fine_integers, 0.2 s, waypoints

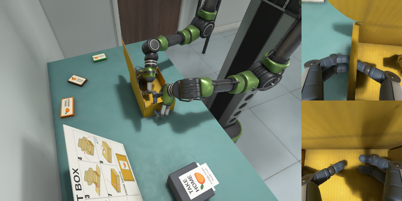R 555 -53 9, 45 14 -88, 2 -99 -14, 29, tips 0 -24 130, 12 23 131, -12 20 127. L 544 96 25, 49 -4 -87, -9 -100 -1, 10, tips 0 13 128, 12 -13 129, -12 -14 129. Base. Camera 771 521 714, -27 -56 -78, -91 41 2
55480,-5312,875,-29157,259,-6941,2856,0,-2388,12968,1151,2328,13095,-1151,2027,12663,54419,9580,2487,30241,-1441,7869,971,0,1331,12814,1151,-1349,12912,-1151,-1350,12914,0,0,0

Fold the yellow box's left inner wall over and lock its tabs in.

55026,-5439,-936,-28980,284,-6845,4208,0,-2381,12974,1151,2314,13101,-1152,4730,13765,54026,9732,7313,30198,-1386,7629,2288,0,2236,12764,1152,-2102,12966,-1151,-2103,12967,-10,7,1
